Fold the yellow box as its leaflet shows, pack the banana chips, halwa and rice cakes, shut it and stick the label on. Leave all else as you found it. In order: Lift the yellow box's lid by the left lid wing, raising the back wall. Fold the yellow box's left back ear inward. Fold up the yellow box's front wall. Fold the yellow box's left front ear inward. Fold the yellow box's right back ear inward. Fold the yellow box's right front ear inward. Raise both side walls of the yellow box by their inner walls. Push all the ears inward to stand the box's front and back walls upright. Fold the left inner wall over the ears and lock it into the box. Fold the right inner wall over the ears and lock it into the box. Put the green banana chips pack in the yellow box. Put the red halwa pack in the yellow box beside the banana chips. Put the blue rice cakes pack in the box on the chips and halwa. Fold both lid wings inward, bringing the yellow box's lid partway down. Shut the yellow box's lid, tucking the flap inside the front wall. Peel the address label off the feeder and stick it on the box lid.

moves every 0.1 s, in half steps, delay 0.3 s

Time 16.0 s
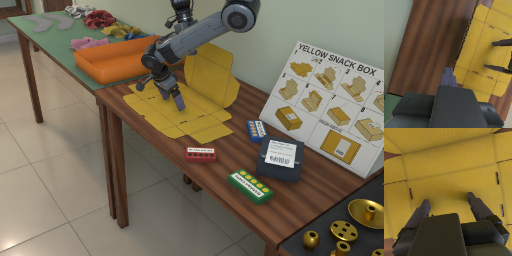C531 R493659567533591524558500419094e540559516 L513627618525592470429497430004e431534664

L490488501486520536540e590490495
L493492500492514523540
L497496501497506508538
hold
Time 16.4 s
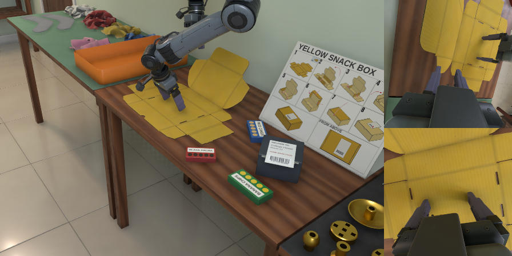C531 R493659567533591524558500419094e540559516 L514623620502592460423476440042e443533664

L497502501
hold
hold
hold
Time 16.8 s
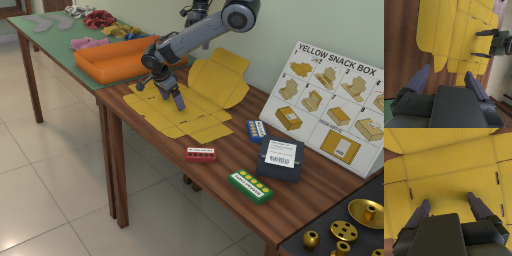C531 R493659567533591524558500419094e540559516 L513622620494590458423469445087e451532664

L497502501
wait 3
L506538502497498505500
L510574499494498508491
L496582485493500510500
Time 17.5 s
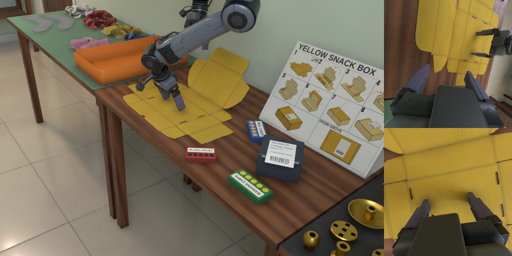C531 R493659567533591524558500419094e540559516 L513623620494590458423469445087e451532664

L477574477493500510500
L470572473
L472566474498500503500
L484540485499500502491
